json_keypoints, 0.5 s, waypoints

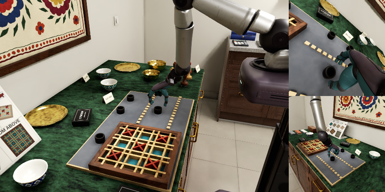R 512 -138 74, 0 0 -100, 100 -7 0, 60, tips 15 10 124, 23 84 126, 6 85 125, -10 40 66, -21 39 60. Base. Camera 256 861 643, 28 -84 -46, -95 -32 -1
{"arm": {"points": [512.4, -138.3, 194.0, 472.4, -135.0, 74.0, 552.1, -140.9, 73.9], "thumb": [14.9, 9.5, 124.2], "index": [23.3, 84.4, 125.7], "middle": [6.1, 84.5, 125.1], "ring": [-9.7, 39.9, 65.5], "little": [-21.4, 39.2, 59.6]}, "base": [0.0, 0.0, 0.000]}

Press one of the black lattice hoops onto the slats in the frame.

{"arm": {"points": [514.3, -135.9, 166.1, 483.2, -133.3, 46.2, 545.0, -137.8, 46.1], "thumb": [14.9, 18.2, 124.3], "index": [23.3, 76.3, 125.7], "middle": [6.0, 74.4, 125.2], "ring": [-9.7, 39.9, 65.1], "little": [-21.0, 39.2, 59.1]}, "base": [0.0, 0.1, 0.001]}
